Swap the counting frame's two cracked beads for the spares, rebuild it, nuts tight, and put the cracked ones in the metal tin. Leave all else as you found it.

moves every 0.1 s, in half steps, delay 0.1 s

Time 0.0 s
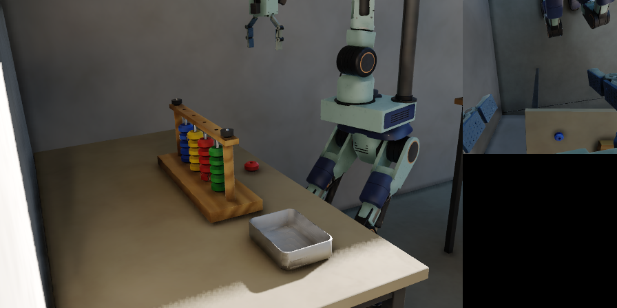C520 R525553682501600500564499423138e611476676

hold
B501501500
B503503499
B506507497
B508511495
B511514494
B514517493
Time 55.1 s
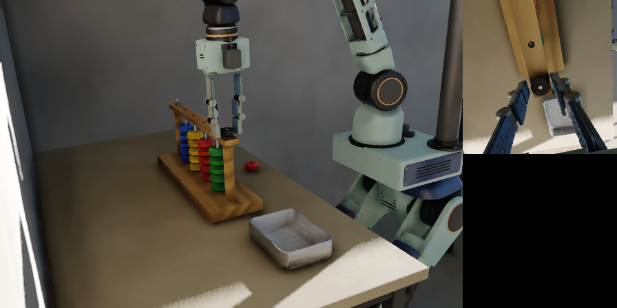C520 R491568485500600500593500537038e558483538

R500500500500610500500
R502500500500610500500
R500500500500610500500
R500500500498610500500
R500500500498610500500
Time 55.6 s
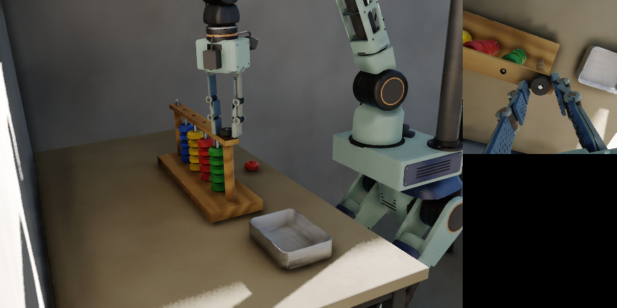C520 R491568485500600500572500431038e560482535

R500500500500612500500
R500500498500610498500
R500500500500608498500
R500500502500610500500
R500500500500610500500
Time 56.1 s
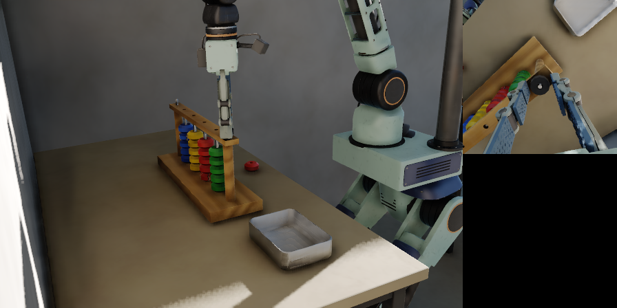C520 R490568485500600500476500403038e562482533

R502500498498610500500
R500500500500610500500
R500500500500610500500
R500500500500610500500
R500500500500608500500
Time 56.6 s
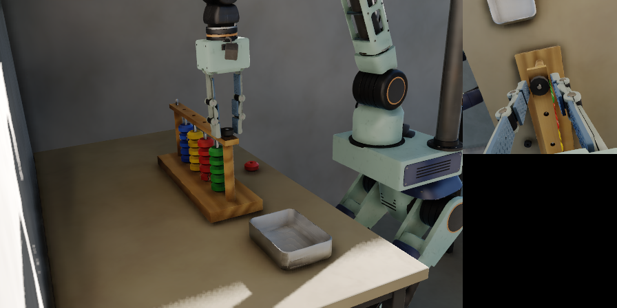C520 R491568485500600500404500473038e563482531

R500500500500602500500
R500500500498592500500
R500500500500556500500
R500498500500520500500
R500500500
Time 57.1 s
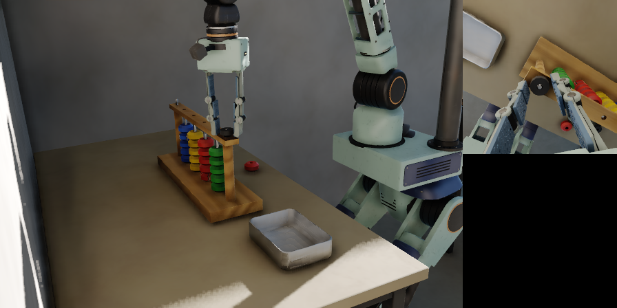C520 R491568485500600500407500536038e564482529

R500500502500498500482
hold
hold
hold
hold
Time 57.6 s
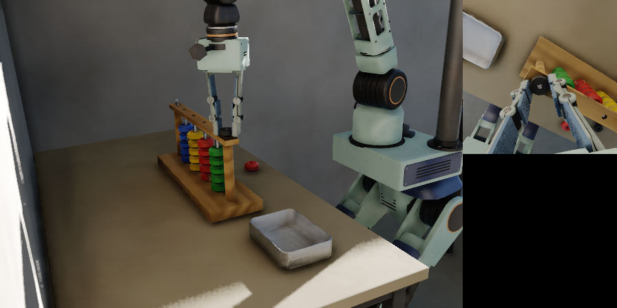C520 R491568485501600500406501535029e564482529

hold
R500500500500494502500
R500500500500460502500
R500500500500424502500
R500500500500402502500
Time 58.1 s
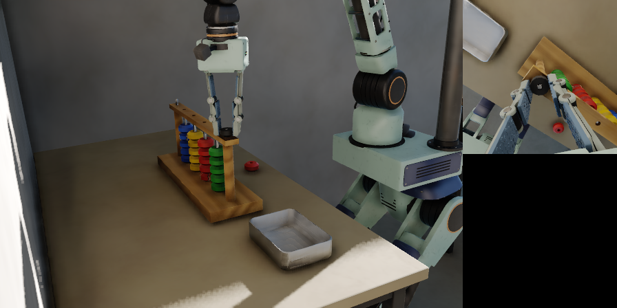C520 R491568485500600500400501507028e564482530

R500500500500392502500
R500500500500390502500
R500500500500390502500
R500500500500390500500e491500513
R500500500500390500500
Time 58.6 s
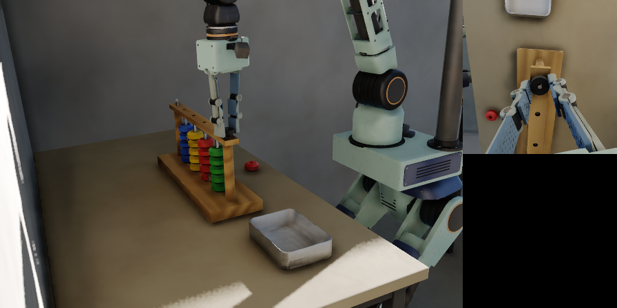C520 R491568485500600500443500418028e562482532

R500500500500390500500
R500500500500388500500
R500500500500388500500
R500500500500390502500
R500500500500392502500
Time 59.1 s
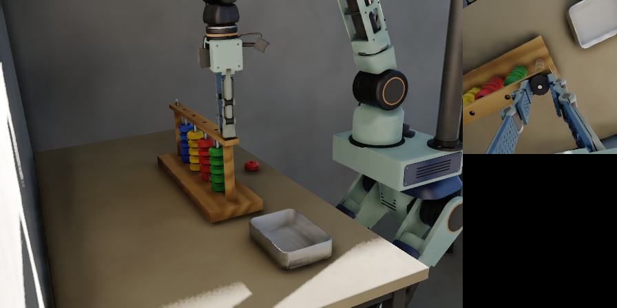C520 R491568485500600500542500409028e561482535

R500500500500390500500
R500500500502388500500
R500500500502390502500
R500500500502390502500
R500500500500390502500
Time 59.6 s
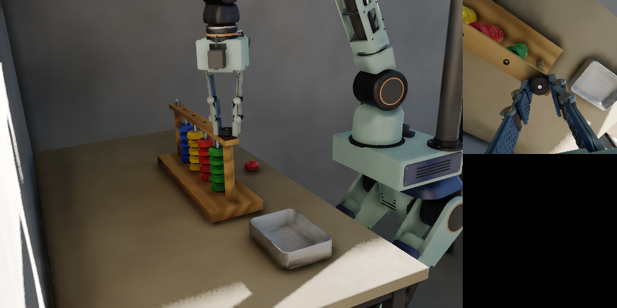C520 R491568485500600500598500481028e560482536

R498500500500390502500
R498500500500388502500
R498500500500390502500
R498500500500390502500
R498500500500390502500
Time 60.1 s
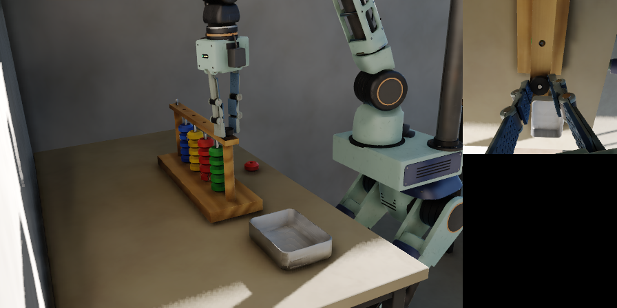C520 R491568485500600500559500581028e557483539

R498500500500390502500
R498500500500396500500e490504517
R498500500500408500510
R498500500500446500509
R500500498500480500500
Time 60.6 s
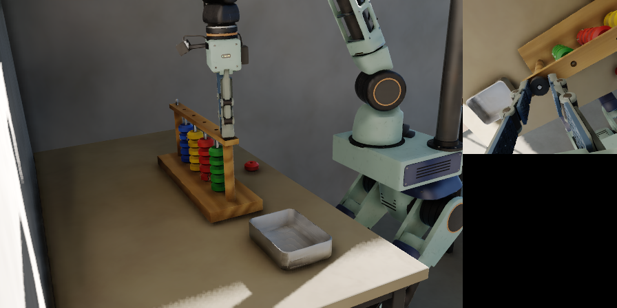C520 R490568485500600500478500598038e555484542

hold
hold
hold
R500500500498540500500
R500500500498582500500
R500500500500600500500
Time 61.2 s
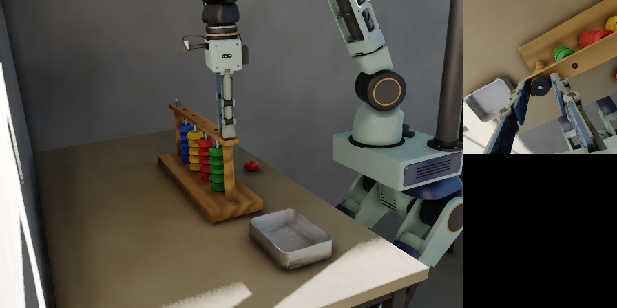C520 R490568485500600500497500600038e556483542

R500500500500608500500
R500500500500610500500
R500500502500610500500
R500500500500610498500
R502500500500608498500
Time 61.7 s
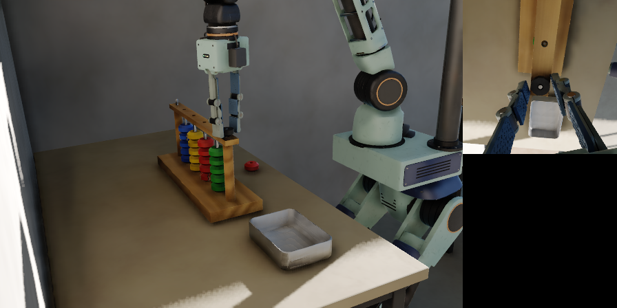C520 R491568485500600500584500555038e558483538

R500500500500610500500
R500500500500610500500
R500500500500608500500
R500500500500608500500
R500500500500610500500
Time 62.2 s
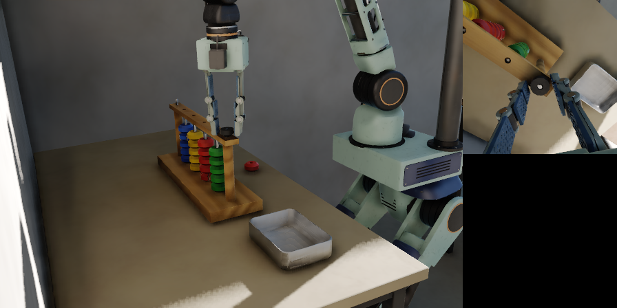C520 R491568485500600500590500456038e560482536

R500500500498612500500
R500500500498610500500
R500500500500610500500
R500500500500610498500
R500500500500612500500
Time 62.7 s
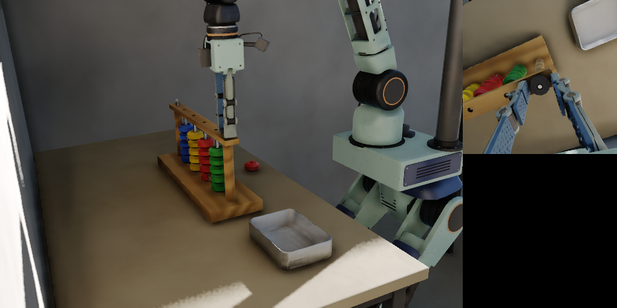C520 R491568485500600500507500400038e562482533

R500500500500610500500
R502500500498610500500
R500500500498608500500
R500500500500610500500
R500500500500610500500
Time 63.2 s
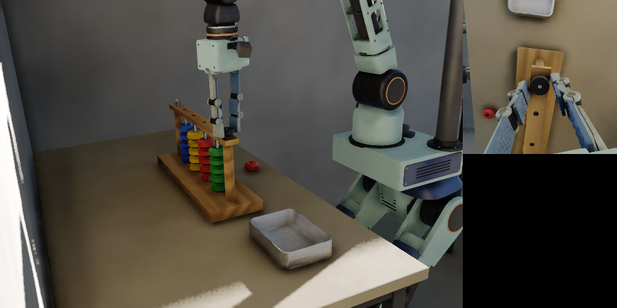C520 R491568485500600500417500444038e563482531

R500500500500608500500
R500500500498604500500
R500500500498592500500
R500500500500556500500
R500500500
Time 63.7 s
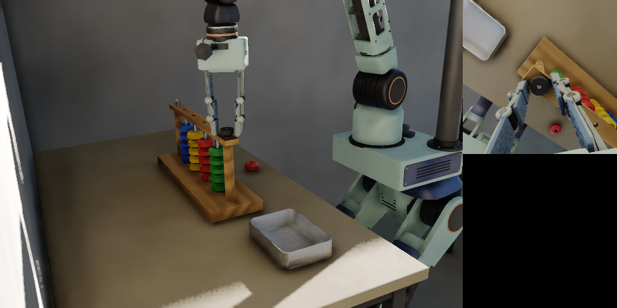C520 R491568485500600499405500532038e565482529

R500500500500502500500
R500500500500500500482
R500500500
hold
hold
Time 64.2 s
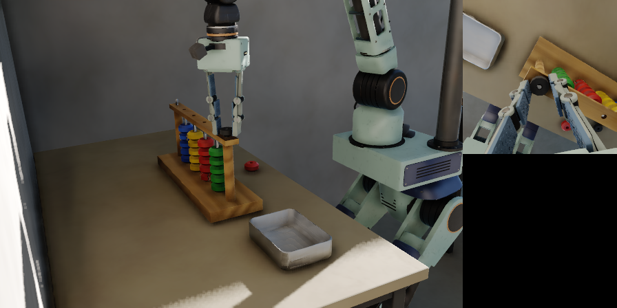C520 R491568485500600500406500535029e565482529

hold
hold
R500500500500494500500
R500500500500460500500
R500500500500422500500
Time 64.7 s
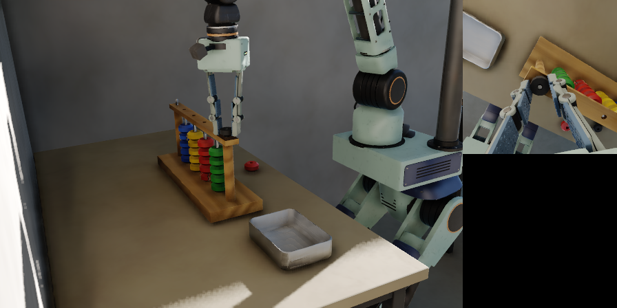C520 R491568485500600500405500530029e564482530

R500500500500400500500
R500500500500394500500
R500500500500392500500
R500500500500390502500
R500500500500388502500
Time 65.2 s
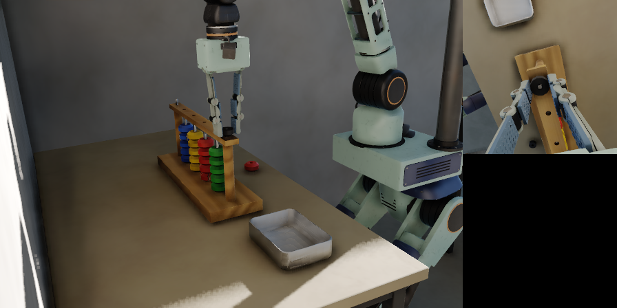C520 R491568485501600500420500440029e563482532

R500500500500388502500
R500500500500390500500e489500513
R498500500502390500500
R498500500500388500500
R500500500500388500500
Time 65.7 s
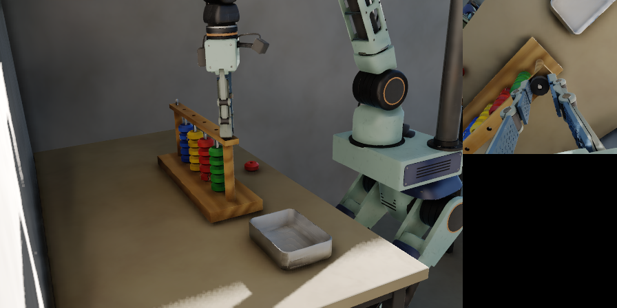C520 R491568485501600500512500401029e561482534

R500500500502390502500
R500500500500390502500
R500500500500390502500
R498500500502388502500
R498500500502388502500
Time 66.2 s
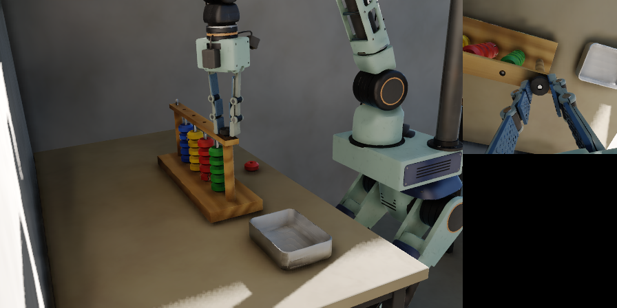C520 R491568485501600500592499461029e559482537

R500500500500390502500
R500500500500390502500
R500500500500390502500
R500500500500390502500
R500500500500388502500
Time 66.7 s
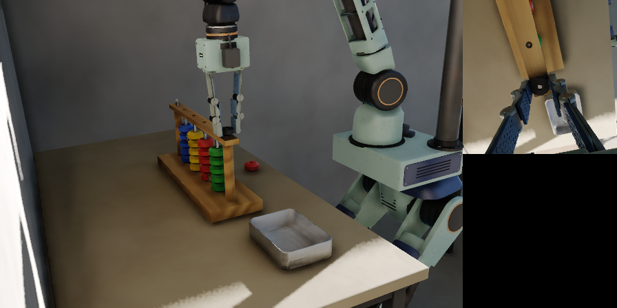C520 R491568485501600500580499559029e557483539

R500500500500390502500
R498500500498392500500
R498500500498398500500
R500500500500408500510
R500500500500444502509
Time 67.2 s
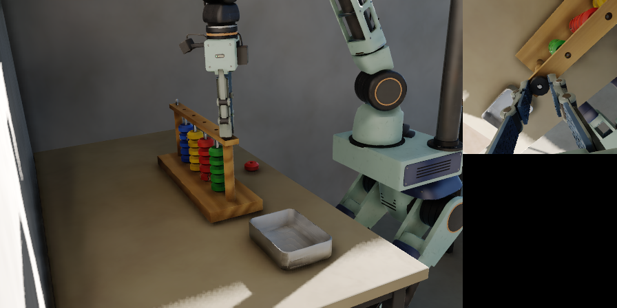C520 R491568485500600500493500600029e555483542

R500500500498480500500
hold
hold
hold
R500500500500536500500
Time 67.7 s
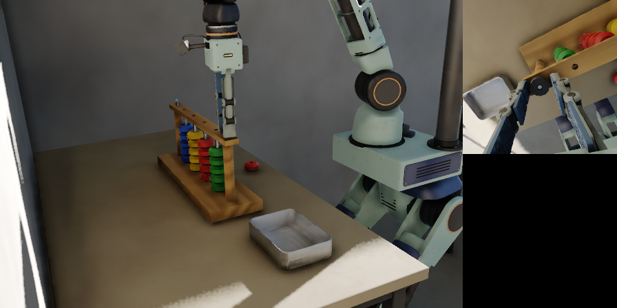C520 R491568485500600500477500597038e556483542

R500500500500572500500
R500500498500594500500
R500500498500604500500
R500500500500608500500
R500500500500610500500
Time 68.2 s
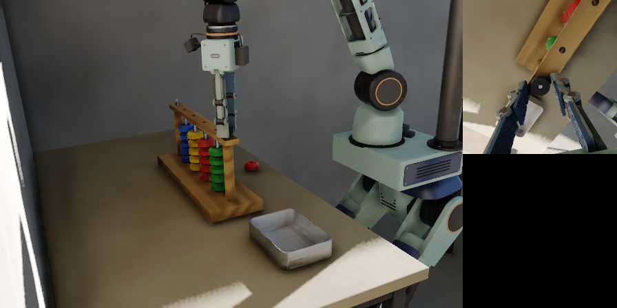C520 R491568485500600500541500591038e557483540

R500500500500610500500
R500500500500610500500
R500500500500608500500
R500500500498610500500
R500500500498610500500
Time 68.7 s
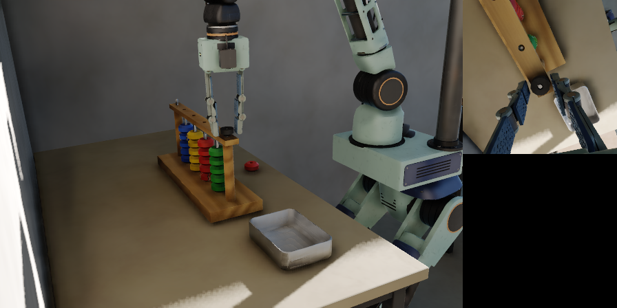C520 R491568485500600501599500511038e559482537

R500500502500610498500
R500500500500610498500
R500500500500610500500
R500500500500610500500
R500500500500610500500
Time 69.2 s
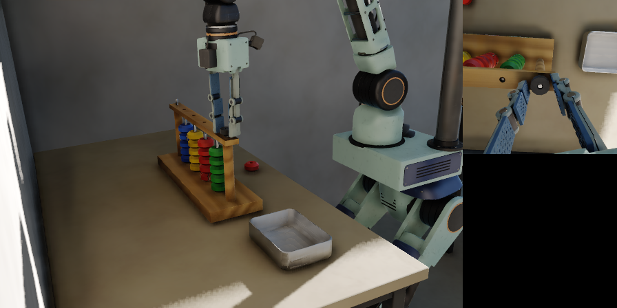C520 R491568485500600500552500414038e561482534

R500500500500610500500
R500500500498608500500
R500500500498610500500
R500500500500612500500
R500500500500610500500e502500500
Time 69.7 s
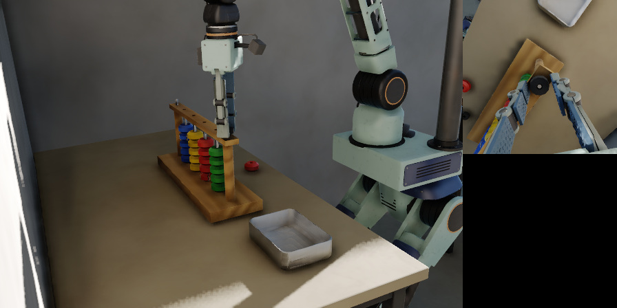C520 R491568485500600500452500412038e563482532

R500500500498608500500
R500500502498600500500
R502500500500584500500
R500500500500548500500
R500500500500516500500
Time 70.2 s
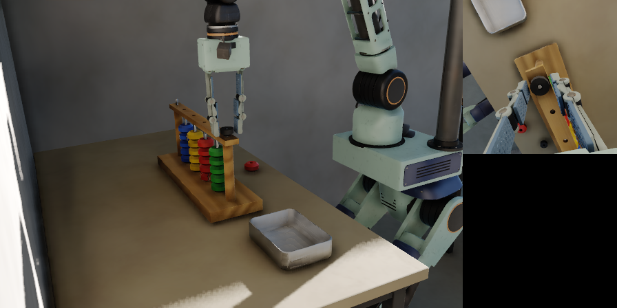C520 R491568485500600500402500481038e564482531

hold
R500500500500498500482
hold
R500500500500500500500
hold
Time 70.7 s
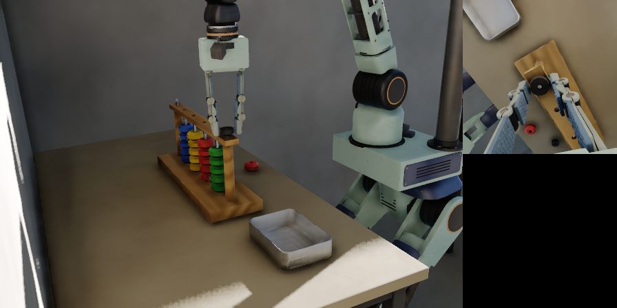C520 R491568485500600500401500484031e564482531

hold
hold
R500498500500494500500
R500498500500466500500
R500498500500432500500
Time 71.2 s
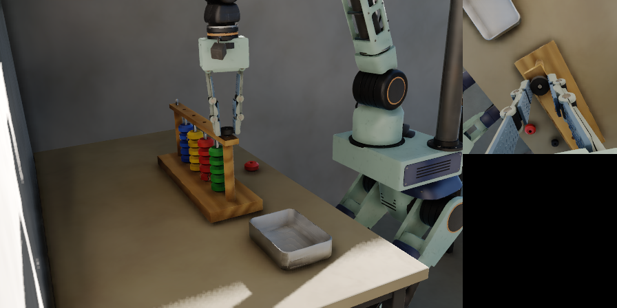C520 R491568485500600500402500479028e563482531

R500498500500408500500
R500500500502396500500
R500500500502392500500
R500500500500390500500
R500500500500390500500
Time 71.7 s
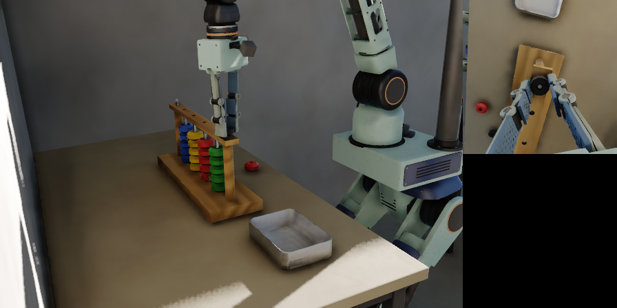C520 R491568485500600500457500410028e562482533

R500500500502392500500
R500500500502392500500
R500500500502390502500
R500500500502390502500
R500500500502390502500
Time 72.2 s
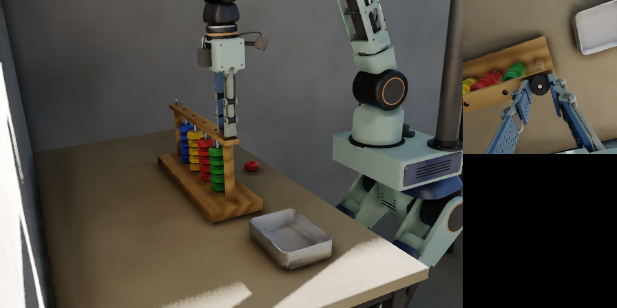C520 R491568485500600500556500417028e561482535

R500498500502390500500
R500498500502388500500
R500500500500390502500
R500500500500390502500
R498500500500390502500
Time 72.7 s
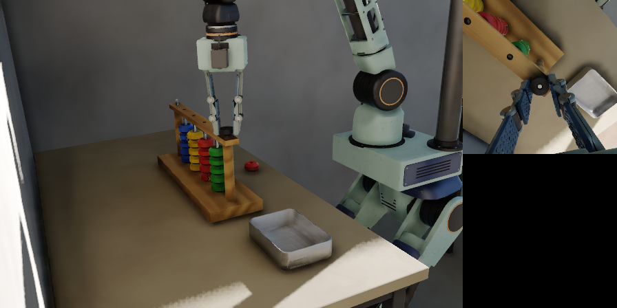C520 R491568485500600500600500506028e559482537

R498500500500390502500
R498500500500392502500
R498500500500392502500
R498500500500390502500
R498500500500392502500
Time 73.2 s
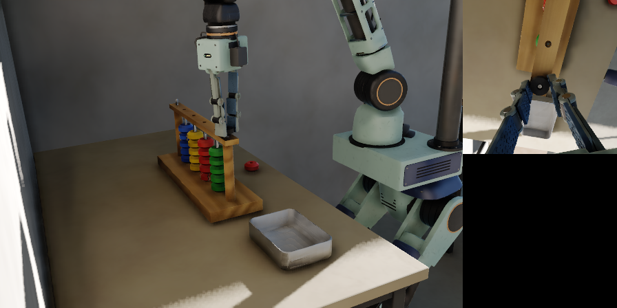C520 R491568485500600500545500589028e557483540

R498500500500402502500
R498498500500418500500
R500498500500452500500
R500496500
hold
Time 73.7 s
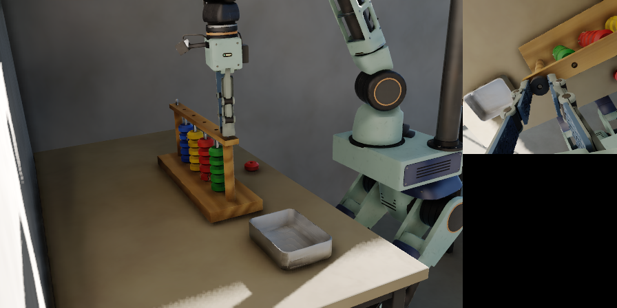C520 R491567485500600500478500597028e556483542

hold
hold
R500478500
R502458502500506500500
R513456509500536500500
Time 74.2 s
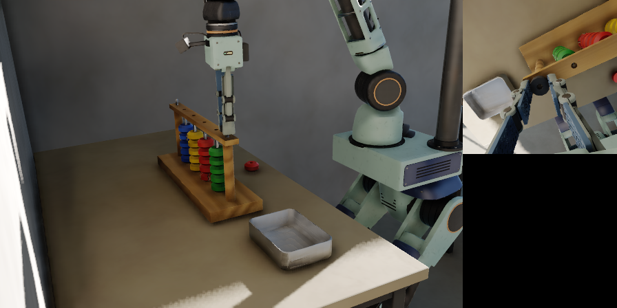C520 R491565485500600500477500597028e556483542

R526470515500570500500
R545494525500590500500
R558518533500598500500
R561538537500600498500
R557552536498602498500
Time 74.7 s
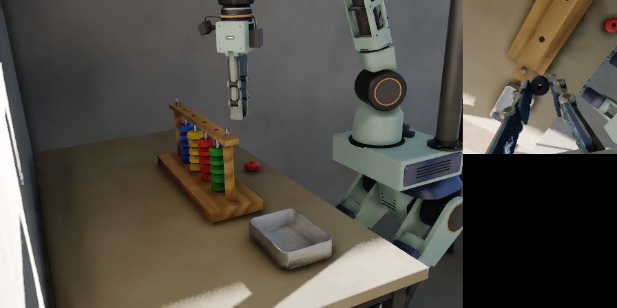C520 R500561491499600500540500592028e569478543

R546564529500602498500
R535572522500600498500
R524580515500600498500
R520582512500602500500
R515586508500602500500
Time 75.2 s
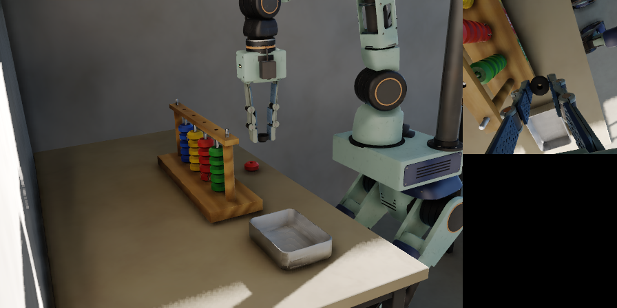C520 R512581498500600500600500510028e577477544

R511588505500600500500
R506590503500600500500
R504588502498596500500
R502580502498574500500e450514490
R502564502500548500500e455514491
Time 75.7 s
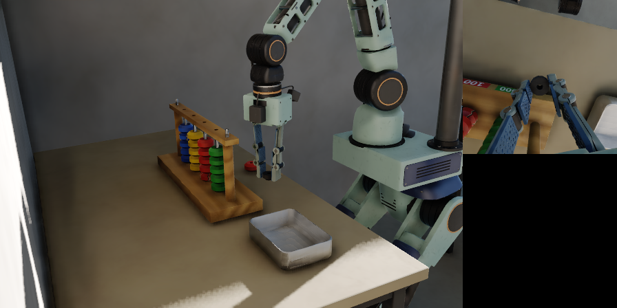C520 R514606499500600500569500427028e565480541

R500544502500526500500
R500526500
R500512500
hold
hold
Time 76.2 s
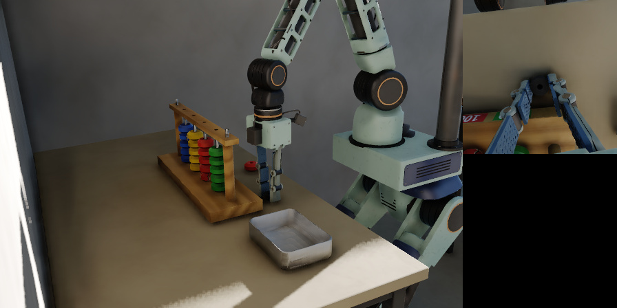C520 R514614500500600500556500417028e560481539

R500500500500500500510
R500500500500500500509
hold
hold
R500490500
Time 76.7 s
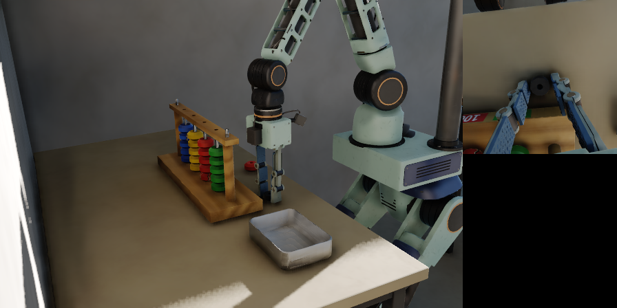C520 R514614500500600500556500417038e560481539

R500470500500498500500
R498442500500486500500
R496414500500468500500
R491394505500454500500
R485386510500444500500
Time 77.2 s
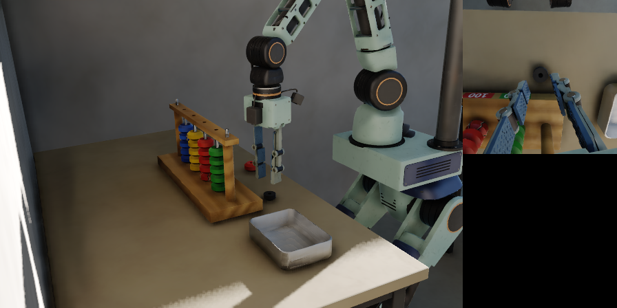C520 R513596500500600500572500431038e572478543

R474386517502438500500
R461392525502436500500
R446402535502436500508
R429418545502436500500
R416436554502438500500
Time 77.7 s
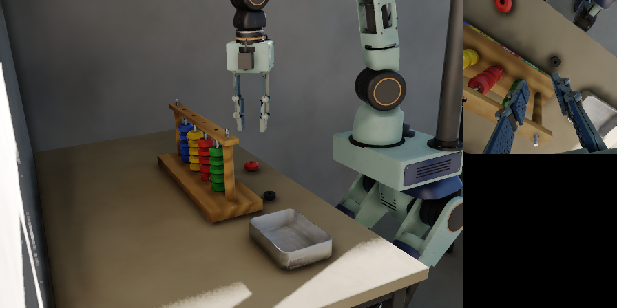C520 R501568508499600500599501483046e577477546

R404458560500444498500
R401470562500446500500
R404480560502448502500
R421490550502456502500
R446502535502466500500
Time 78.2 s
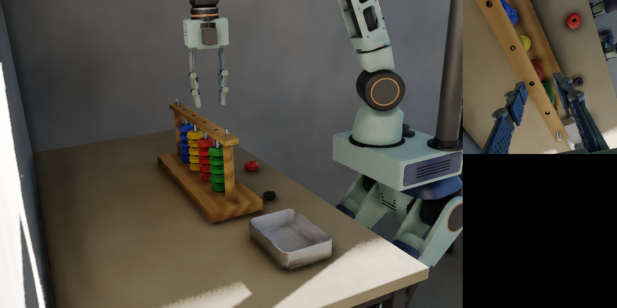C520 R477560522500600500595500532046e559481549

R468506520500478502500
hold
hold
R500500500
hold
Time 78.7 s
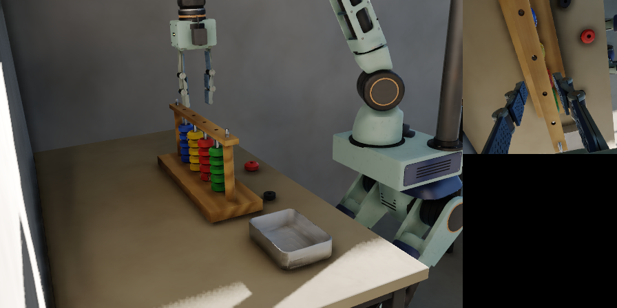C520 R472561525500600500591500541046e556482549

R500508500
R500520500
R500534500
R500542500500498500500
R500540500
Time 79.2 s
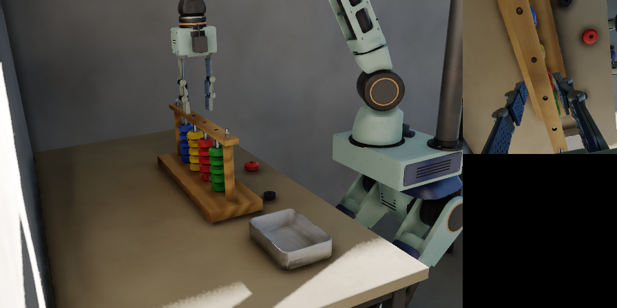C520 R472566525500600500591500541046e556483549

R500534500
R502524500
hold
hold
R500500500500500500469
